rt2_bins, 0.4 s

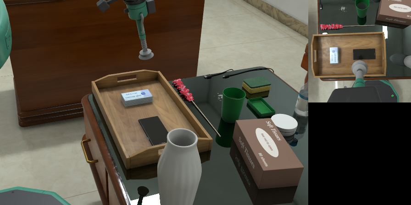R 511 124 281, 20 1 -98, 4 -100 0, 40. Camera 172 -807 775, 31 77 -55, 94 -35 3

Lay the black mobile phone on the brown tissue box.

0 140 109 128 128 122 130 0
